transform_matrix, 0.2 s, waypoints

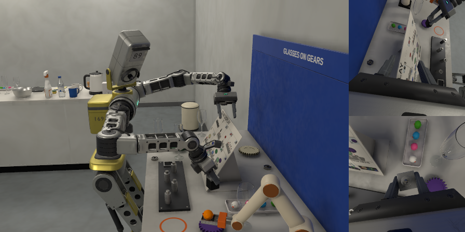R 441 -434 146, 47 18 -87, 37 -93 0, 40. L 557 -80 291, 2 -67 -74, -100 -3 0, 60. Base. Camera 274 -1530 769, 1 95 -31, 100 -2 -2
right matrix: 0.804 0.370 0.465 0.441 0.320 -0.929 0.184 -0.434 0.500 0.001 -0.866 0.146; gripper: 0.040
left matrix: 0.016 -1.000 0.020 0.557 -0.742 -0.025 -0.670 -0.080 0.671 -0.005 -0.742 0.291; gripper: 0.060
base: 0.000 0.000 0.000

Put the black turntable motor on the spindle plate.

right matrix: 0.808 0.361 0.466 0.441 0.316 -0.933 0.174 -0.434 0.497 0.006 -0.868 0.147; gripper: 0.000
left matrix: 0.022 -1.000 0.018 0.556 -0.742 -0.029 -0.670 -0.079 0.670 0.001 -0.742 0.307
base: -0.001 0.000 0.000
